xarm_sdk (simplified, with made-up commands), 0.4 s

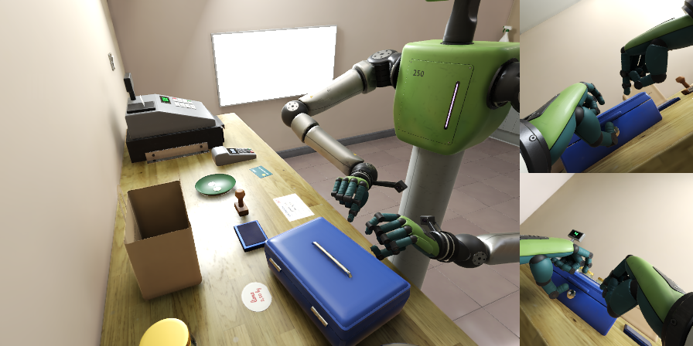R 521 108 92, 77 44 -46, 40 22 89, 0, tips 21 45 81, 18 48 125, 6 44 75, -10 41 66, -22 38 60. L 534 173 70, 83 -43 -34, -31 16 -94, 25, tips 17 -19 107, 16 -74 108, 6 -44 74, -10 -40 66, -22 -39 60. Camera 959 479 513, -43 -77 -48, -86 51 -5
right.set_servo_cartesian([520.7, 107.7, 91.6, 117.3, -0.3, 119.7])
right.set_gripper_position(0)
right.move_thumb(21.0, 44.6, 80.7)
right.move_index(17.6, 48.1, 124.6)
right.move_middle(6.1, 43.6, 74.6)
right.move_ring(-9.5, 40.6, 66.4)
right.move_little(-22.0, 38.5, 60.0)
left.set_servo_cartesian([533.7, 172.8, 69.8, -110.2, 0.1, -117.5])
left.set_gripper_position(219)
left.move_thumb(16.7, -19.3, 106.7)
left.move_index(16.4, -74.2, 107.6)
left.move_middle(6.0, -43.8, 74.3)
left.move_ring(-9.9, -40.2, 66.4)
left.move_little(-21.5, -39.1, 59.8)

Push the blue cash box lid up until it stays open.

right.set_servo_cartesian([524.6, 110.0, 79.4, 117.3, -0.3, 119.2])
right.move_thumb(21.6, 44.7, 80.9)
right.move_index(17.6, 47.9, 124.9)
right.move_middle(6.1, 43.4, 74.9)
right.move_little(-21.9, 38.4, 60.2)
left.set_servo_cartesian([558.1, 175.1, 60.7, -110.1, 0.1, -118.0])
left.set_gripper_position(220)
left.move_thumb(16.3, -19.1, 105.8)
left.move_index(16.4, -73.9, 107.7)
left.move_middle(6.0, -43.8, 73.6)
left.move_ring(-10.2, -40.3, 66.5)
left.move_little(-20.4, -39.2, 59.8)
